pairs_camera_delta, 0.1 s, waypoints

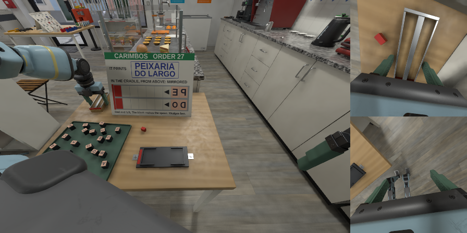R 308 108 209, 0 70 71, 91 29 -29, 110. L -433 -76 664, 0 70 71, 100 -6 6, 76. Base. Camera 440, 0 -70 -71

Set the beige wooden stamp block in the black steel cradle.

R: position x=+1 y=-1 z=+0 | L: position x=-1 y=+0 z=+0 rotation rx=+0.0 ry=+0.2 rz=-0.2 grip=-28 | base forward=+0 left=+0 turn_left=+0.0
